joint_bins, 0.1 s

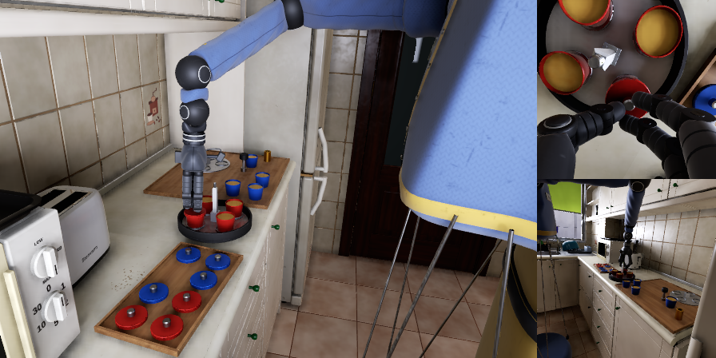R joints 92 26 -115 103 -63 -4 45, 717 -59 982, 2 6 -100, -52 85 4, 0, tips 0 -13 175, 15 16 178, -15 2 174. Torso joints 908. Base. Camera 156 759 1462, 35 -86 -38, -92 -39 4

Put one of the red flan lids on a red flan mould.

128 128 128 129 128 128 128 0 128 128 128 128 128 128 128 128 128 128 128 128 128
